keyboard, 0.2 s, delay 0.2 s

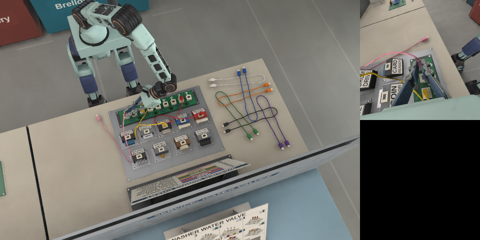R -202 1486 626, -71 66 -25, -33 0 95, 11. Base. Camera 1550, 3 93 37, 100 -3 0

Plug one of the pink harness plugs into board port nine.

> r1 z15
